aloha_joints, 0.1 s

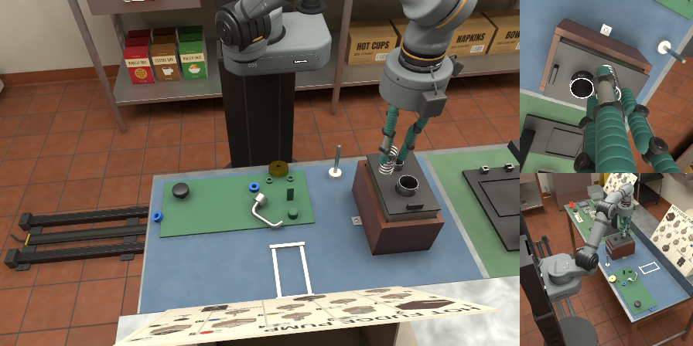R joints 16 -52 40 56 -31 102 27, 573 214 1025, -1 0 -100, -40 -92 0, 29. Torso joints 734. Base. Camera 1081 -63 1571, -66 3 -75, 8 100 -3
[0.285, -0.900, 0.698, 0.972, -0.550, 1.785, 0.467, 0.23, 0.734, 0.000, 0.000, 0.000]

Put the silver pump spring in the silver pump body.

[0.124, -0.753, 0.768, 0.836, -0.593, 1.866, 0.461, 0.15, 0.734, 0.000, 0.000, 0.000]
